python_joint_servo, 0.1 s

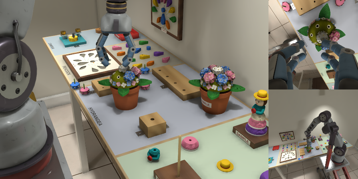R joints -41 28 116 3 42 60, 605 308 176, -10 -4 -99, 93 -36 -7, 41, tips 18 -28 147, 18 28 147, -18 28 146, -18 -28 146. Torso joints 449. Base. Camera 304 -577 585, 33 81 -48, 92 -39 -4
arm.servo_j([-0.717, 0.482, 2.030, 0.046, 0.732, 1.046])
arm.gripper.move(0.041)
arm.move_thumb(0.018, -0.028, 0.147)
arm.move_index(0.018, 0.028, 0.147)
arm.move_middle(-0.018, 0.028, 0.146)
arm.move_ring(-0.018, -0.028, 0.146)
torso.move(0.449)
base.move(0.000, 0.000, 0.000)

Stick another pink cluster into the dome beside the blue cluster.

arm.servo_j([-0.812, 0.512, 1.999, 0.080, 0.728, 1.386])
arm.move_thumb(0.019, -0.028, 0.147)
arm.move_middle(-0.018, 0.029, 0.146)
